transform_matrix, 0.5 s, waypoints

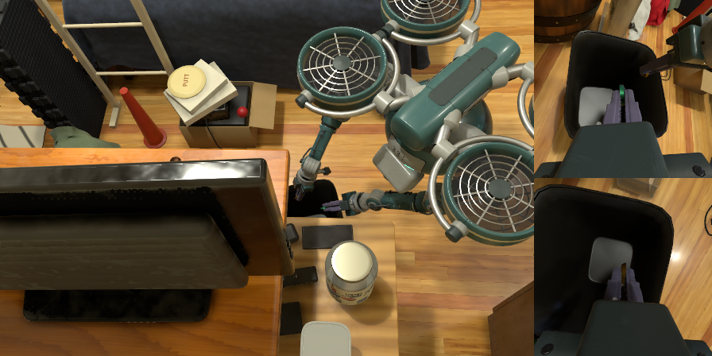R 307 -295 326, 26 -9 -96, -42 -91 -2, 5. L 275 -173 383, 43 -62 -66, -45 -78 43, 5. Camera 724 342 2114, -19 -39 -90, -75 65 -12
right matrix: 0.872 -0.418 0.256 0.307 -0.408 -0.908 -0.092 -0.295 0.271 -0.025 -0.962 0.326; gripper: 0.005
left matrix: 0.782 -0.451 0.430 0.275 -0.111 -0.780 -0.616 -0.173 0.614 0.433 -0.660 0.383; gripper: 0.005

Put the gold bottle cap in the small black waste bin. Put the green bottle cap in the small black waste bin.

right matrix: 0.872 -0.417 0.257 0.307 -0.408 -0.908 -0.092 -0.295 0.271 -0.025 -0.962 0.325; gripper: 0.030
left matrix: 0.782 -0.451 0.431 0.275 -0.111 -0.780 -0.616 -0.173 0.614 0.434 -0.660 0.383; gripper: 0.032
